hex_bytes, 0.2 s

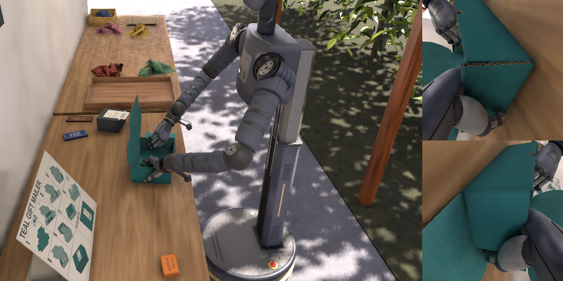R -228 1042 1585, -69 72 -7, 9 -1 -100, 0, tips 14 38 124, 21 51 125, 4 52 124, -13 51 121, -27 51 109. L -220 1037 1342, -66 75 -1, 1 0 -100, 17, tips 16 -31 124, 22 -63 125, 4 -63 126, -13 -63 122, -28 -65 109. Base. Camera 1062, 3 53 85, 100 -5 0

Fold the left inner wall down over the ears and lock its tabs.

800800800800800800FFF800800800800800800800800800800800800800800800861806814800800800D338008008007F3810800800800800800800800800800800800800800
